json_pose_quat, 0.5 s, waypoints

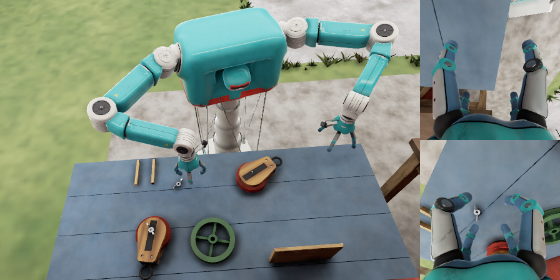R 389 -280 918, 0 1 -100, 97 -25 0, 74, tips 0 -48 123, 40 0 123, 0 39 123, -41 0 123. L 416 340 928, -1 -1 -100, -79 -61 1, 126, tips 0 72 123, 72 0 123, 0 -72 123, -72 0 123. Base. Camera 975 -325 1944, -57 13 -81, 28 96 -4
{"right": {"position": [0.389, -0.280, 0.918], "rotation": [0.003, -0.789, -0.614, -0.002], "gripper": 0.074, "thumb": [0.000, -0.048, 0.123], "index": [0.040, 0.000, 0.123], "middle": [0.000, 0.039, 0.123], "ring": [-0.041, 0.000, 0.123]}, "left": {"position": [0.416, 0.340, 0.928], "rotation": [0.005, 0.897, -0.441, -0.002], "gripper": 0.126, "thumb": [0.000, 0.072, 0.123], "index": [0.072, 0.000, 0.123], "middle": [0.000, -0.072, 0.123], "ring": [-0.072, 0.000, 0.123]}, "base": [0.000, 0.000, 0.000]}

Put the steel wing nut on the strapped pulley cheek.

{"right": {"position": [0.376, -0.336, 0.878], "rotation": [0.003, -0.771, -0.636, 0.000], "gripper": 0.041, "thumb": [0.000, -0.028, 0.123], "index": [0.025, 0.000, 0.123], "middle": [0.000, 0.024, 0.123], "ring": [-0.025, 0.000, 0.124]}}
